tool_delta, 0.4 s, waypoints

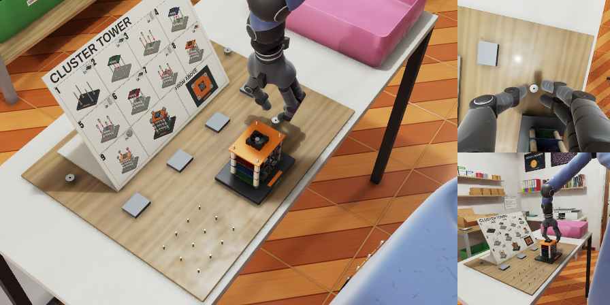R 110 1023 951, 14 99 7, 86 -8 -51, 26, tips 0 -25 177, 15 23 178, -15 23 178. Camera 1088, 0 78 62, 100 0 0

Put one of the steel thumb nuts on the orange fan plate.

R501501504506486480499t500500500i500500500m500500500
